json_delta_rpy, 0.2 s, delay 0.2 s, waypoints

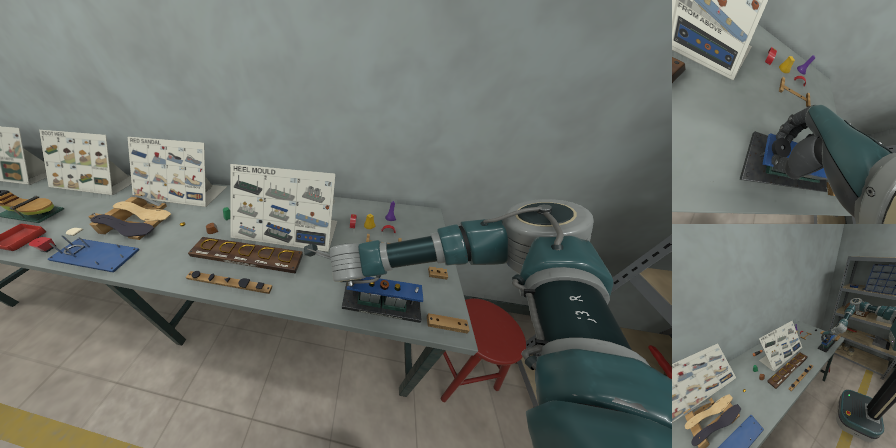R 532 -90 105, 1 0 -100, 88 -48 0, 23, tips 15 27 124, 23 64 125, 6 65 125, -10 40 62, -21 39 56. Base. Camera 138 -9 667, 75 -5 -66, -7 -100 0

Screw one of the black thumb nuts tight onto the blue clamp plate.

{"arm": {"position": {"x": 1.1, "y": -0.4, "z": 0.4}, "rotation": {"roll": -0.5, "pitch": 0.0, "yaw": -28.0}, "grip": 0.09, "thumb": {"thumb_x": 1.8, "thumb_y": 16.9, "thumb_z": -4.2}, "index": {"index_x": -1.5, "index_y": -8.3, "index_z": -2.6}, "middle": {"middle_x": -0.2, "middle_y": -8.7, "middle_z": -3.7}, "ring": {"ring_x": 0.0, "ring_y": 0.0, "ring_z": -3.0}, "little": {"little_x": 0.5, "little_y": 0.8, "little_z": -1.5}}, "base": {"forward": 0.2, "left": 0.0, "turn_left": 0.0}}
